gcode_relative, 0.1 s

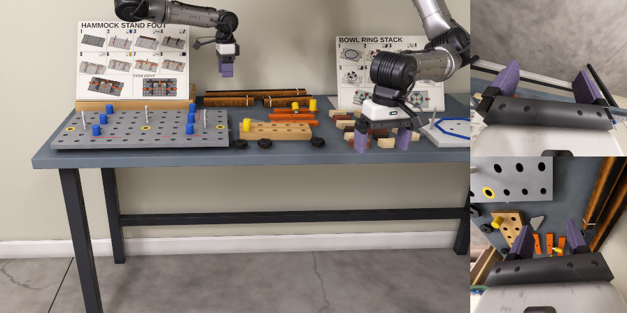R -246 -183 181, 0 0 -100, -100 0 0, 56. L 446 50 179, 0 0 -100, 0 -100 0, 94. Base. Camera 1278 -462 593, -88 18 -44, 20 98 0

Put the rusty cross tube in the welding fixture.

T1 G91 G1 X-18.1 Y13.5 Z-0.1 A-0.1 B0.0 C-0.7 S56.2
